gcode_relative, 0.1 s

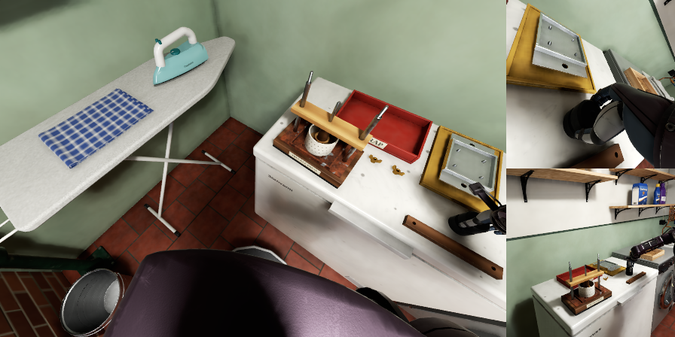R 387 -519 47, 0 0 -100, 48 -88 0, 47, tips 13 12 105, 18 72 105, 3 72 105, -11 65 102, -23 67 92. Base. Head 15 60. Camera 115 13 553, 47 13 -87, 27 -96 0

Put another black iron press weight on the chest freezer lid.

G91 G1 X0.0 Y0.0 Z0.0 A0.0 B0.0 C0.0 S34.4
M100 (thumb) -1.0 -11.1 1.0
M100 (index) -0.1 7.1 0.0
M100 (middle) 0.0 5.0 0.0
M100 (ring) 0.0 1.4 0.1
M100 (little) -0.1 1.1 0.0
